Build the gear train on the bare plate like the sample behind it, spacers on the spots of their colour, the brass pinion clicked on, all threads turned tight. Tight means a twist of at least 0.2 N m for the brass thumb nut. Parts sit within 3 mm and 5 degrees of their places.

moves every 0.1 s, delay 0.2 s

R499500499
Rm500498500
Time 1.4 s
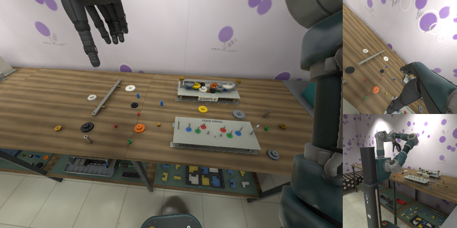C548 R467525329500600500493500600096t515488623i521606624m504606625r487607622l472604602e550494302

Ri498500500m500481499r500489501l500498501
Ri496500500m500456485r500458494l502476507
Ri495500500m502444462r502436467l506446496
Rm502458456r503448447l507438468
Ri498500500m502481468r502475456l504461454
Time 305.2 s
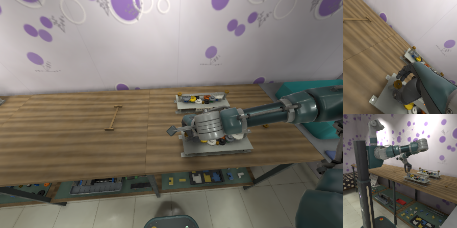C548 R521617333500600500481500598032t515523624i523570626m506571625r490540566l478539560e602537300

hold
hold
R500500498
R500501498t500502500i500496500m500497500
Rt500508500i500490500m500492500
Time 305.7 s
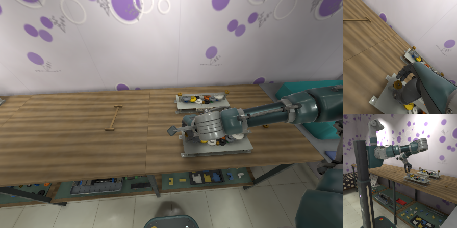C548 R522618333500600500482500598032t515523624i523570626m506571625r490540566l478539560e603537300

R500500499t500511500i500494500m500489500
Rt500504500i500493500m500495500
Rt500499500i500496499m500499500
Rt501511496i499490497m500495497r500500498l500500499
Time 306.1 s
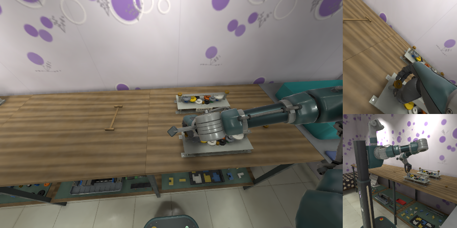C548 R522618333500600500482500598020t515529624i524565626m506564626r490540566l478539560e603537299

Rt502524491i498485495m499489495r500500497l501500497
Rt504533486i497481493m499485493
R499499499500502500500t503527490i497484494m499488495r500500497l501501497
R499499499500511500500i497483494m500488495r500500497l501501497
R499499499500521499500i497482494
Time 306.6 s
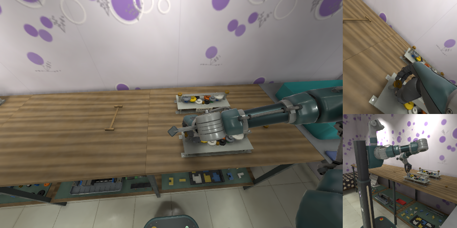C548 R522618333500600500482500598016t515531624i525563626m506562625r490540564l479539557e603537299

R499499499500526499500t504528489r500500497l500500498
R499499499500528500500t506529488m499486494l500500498e477501519
R499499499500528500500t509530487i496484493m499485493r500501497l500500498
R500499499500529499500t511528489i496485494m499486493r500501497l500501498
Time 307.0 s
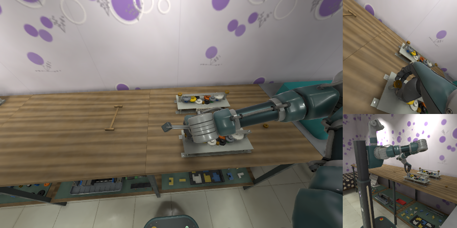C548 R522618333500600500505500600015t511531624i525561626m506562625r490540561l479540554e598538304

R500499499500529499500t513526490i496487495m500486493
R500499499500527500500t516525491i496488496r499501498l500501499e478503514
R501499498499518500500t518524491i497490496m499485493l500501499
Rt517523492m498483493r500501499
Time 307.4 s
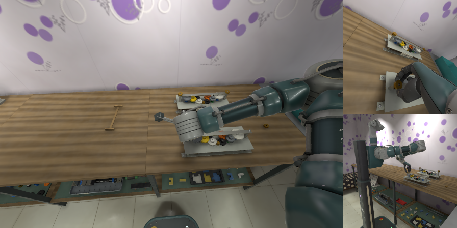C548 R522618333500600501543499590015t506532623i525559625m507565626r490541557l479541552e588540311

R502500498t512523492i497491497r500502499
Rt511524491m497482492
hold
R502500498500507499500
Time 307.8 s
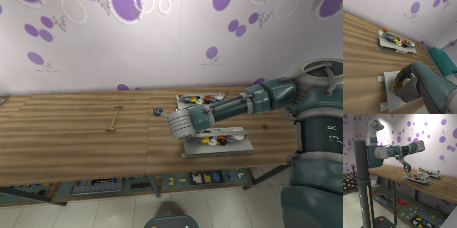C548 R522618333500600500556500583017t514531624i524559625m508566626r490543556l478542551e585540313

R503500498499519500500t511525490i498491496
R503500498499522500500
Rt503522491i498492497m498479490
Rt494517492i498491496m499482492
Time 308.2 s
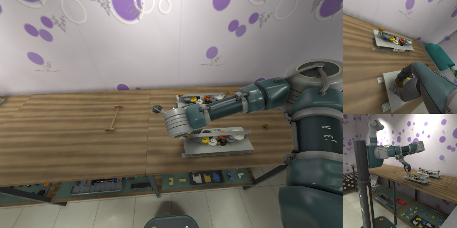C548 R522618334499600501567500574010t523536623i523556624m507566626r490543556l478542551e583541314

R502499492498501499500
Rt493511495i499490496m499485493
Rt492509496i499489496m498485493
Rt494507498i499490497m499489495
